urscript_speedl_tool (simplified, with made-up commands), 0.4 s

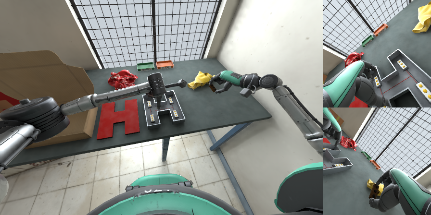R 283 390 439, -23 92 32, -54 -39 75, 25, tips 14 18 124, 15 71 125, 6 45 63, -10 43 56, -22 41 50. L -22 434 382, 0 100 0, 22 0 -98, 55, tips 15 1 125, 17 -95 126, 6 -44 89, -10 -40 66, -22 -39 60. Base. Head -4 46. Camera 520, 1 79 61, 100 -1 0

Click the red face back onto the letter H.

right: speedl(in_tool([0.000, 0.000, 0.000, 0.00, 0.00, 0.00]), a=5)
right: rq_move(228)
right: set_thumb([0.000, 0.000, 0.000])
right: set_index([0.000, 0.000, 0.000])
right: set_middle([0.000, 0.000, 0.000])
right: set_ring([0.000, 0.000, 0.000])
right: set_little([0.000, 0.000, 0.000])
left: speedl(in_tool([0.000, 0.000, 0.000, 0.00, 0.00, 0.00]), a=5)
left: rq_move(0)
left: set_thumb([0.000, 0.016, -0.004])
left: set_index([0.007, -0.014, -0.002])
left: set_middle([0.004, -0.117, 0.047])
left: set_ring([0.000, 0.000, 0.000])
left: set_little([0.000, 0.000, 0.000])
set_base([0.000, 0.000, 0.000])
set_head([0.00, 0.00])
